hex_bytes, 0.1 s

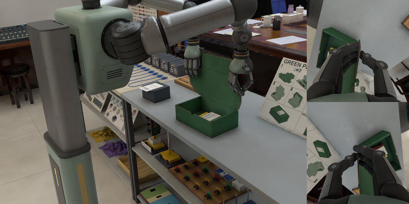R 328 543 1371, 0 100 1, -99 0 -10, 0, tips 0 -8 144, 23 -2 142, 0 7 147, -23 6 147. L 162 541 1636, 1 100 0, 53 0 85, 0, tips 0 9 144, 23 -5 146, 0 -6 146, -23 -8 147. Base. Camera 738, -3 38 92, 100 7 0

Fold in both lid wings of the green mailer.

7FD82C8027F88078DAFFF8008008008008008008008008008008008008017DB8047E97F071EFEF800800800800800800800800800800800800800800800
